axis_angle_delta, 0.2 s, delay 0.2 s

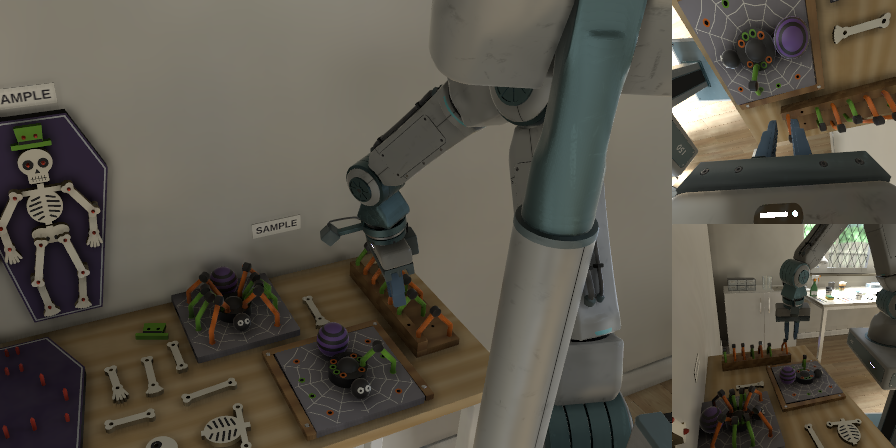R 468 79 137, -2 -20 -98, 100 4 -2, 19. Base. Camera -430 365 846, 83 -17 -52, -18 -98 2

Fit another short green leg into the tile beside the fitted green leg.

position: 7.8 -5.9 -0.9; rotation: 0.71 0.02 0.71 15.7
base: 0.0 0.0 0.0
